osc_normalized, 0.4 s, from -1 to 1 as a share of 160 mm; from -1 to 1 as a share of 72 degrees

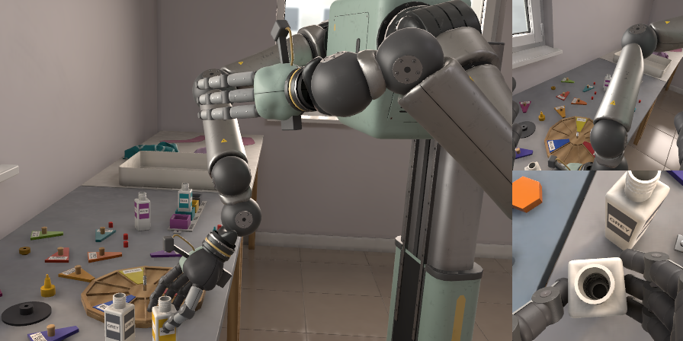R 502 135 86, 60 10 -80, 17 -99 0, 37, tips 0 -28 145, 23 27 147, 0 27 147, -23 27 146. L 379 226 507, 33 -93 -16, -94 -34 4, 126, tips 0 76 145, 23 -74 147, 0 -74 147, -23 -74 147. Base. Camera 526 1053 585, -19 -95 -23, -98 19 4

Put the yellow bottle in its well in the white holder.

[0.003, 0.001, 0.500, 0.000, 0.000, 0.000, 0.64, 0.000, 0.000, 0.000, 0.000, -0.007, -0.001, 0.000, -0.007, -0.001, 0.000, -0.013, -0.001, 0.000, 0.000, 0.000, 0.000, 0.000, 0.000, -1.00, 0.000, 0.000, 0.000, 0.000, 0.000, 0.000, 0.000, 0.000, 0.000, 0.000, 0.000, 0.000, 0.000, 0.000, 0.000]
